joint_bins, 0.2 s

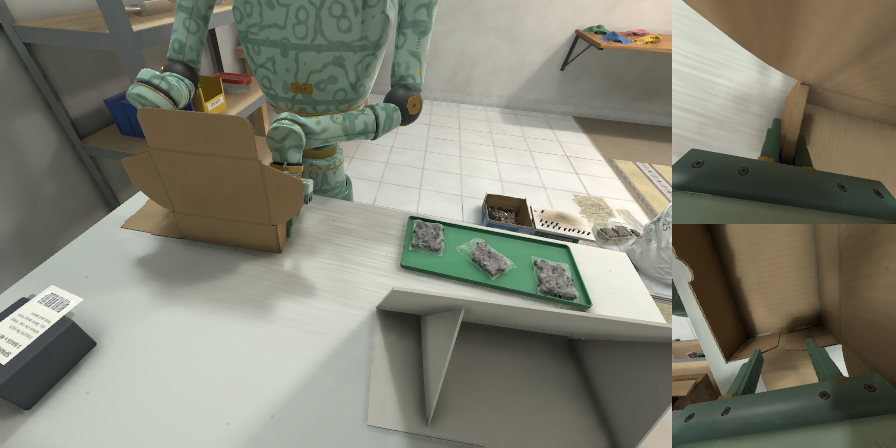R joints 23 18 -29 97 76 -135 -13, 413 -190 890, -1 0 -100, 100 7 -1, 60. L joints 24 7 -54 85 29 -94 85, 433 38 827, 41 2 -91, 6 -100 0, 11. Torso joints 440. Base. Camera 903 255 1297, -73 -15 -66, -22 98 1

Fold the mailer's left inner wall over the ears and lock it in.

127 128 128 129 128 127 129 139 127 129 131 137 132 119 128 20 128 128 128 128
